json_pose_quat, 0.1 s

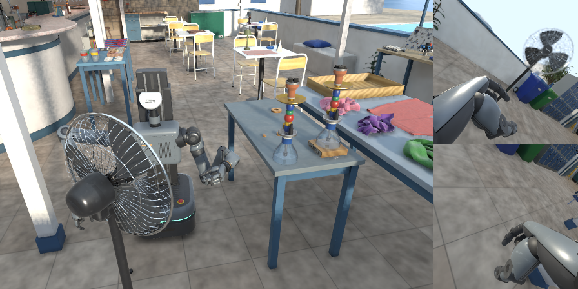R 395 -400 347, -16 21 -96, 55 -79 -26, 29, tips 16 15 123, 26 77 125, 6 44 75, -13 40 66. L 479 255 637, 18 -97 -17, -98 -18 0, 28, tips 16 -16 124, 26 -77 125, 6 -43 75, -13 -40 67. Base. Camera 1786 168 1492, -89 10 -45, 12 99 -1
{"right": {"position": [0.395, -0.400, 0.347], "rotation": [0.126, -0.945, -0.297, 0.043], "gripper": 0.029, "thumb": [0.016, 0.015, 0.123], "index": [0.026, 0.077, 0.125], "middle": [0.006, 0.044, 0.075], "ring": [-0.013, 0.040, 0.066]}, "left": {"position": [0.479, 0.255, 0.637], "rotation": [0.412, 0.589, -0.490, 0.493], "gripper": 0.028, "thumb": [0.016, -0.016, 0.124], "index": [0.026, -0.077, 0.125], "middle": [0.006, -0.043, 0.075], "ring": [-0.013, -0.040, 0.067]}, "base": [0.000, 0.000, 0.000]}

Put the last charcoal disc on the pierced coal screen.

{"right": {"position": [0.398, -0.391, 0.334], "rotation": [0.120, -0.944, -0.306, 0.043], "gripper": 0.028, "thumb": [0.017, 0.016, 0.124], "index": [0.027, 0.077, 0.126]}, "left": {"thumb": [0.017, -0.016, 0.124]}}
